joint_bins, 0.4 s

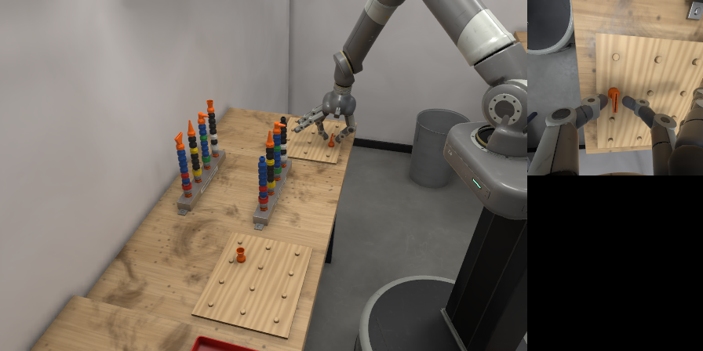R joints 60 47 -5 103 9 31 -63, 327 -496 42, 10 -4 -99, 92 -38 10, 24, tips 0 -25 176, 30 125 157, 0 22 178, -30 125 157. Torso joints 804. Base. Camera 708 776 840, -8 -80 -60, -99 12 -2

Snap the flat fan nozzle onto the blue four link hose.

129 131 129 128 129 125 128 40 128 128 128 128 128 128 128 128 128 128 128 128 128 128 128 128
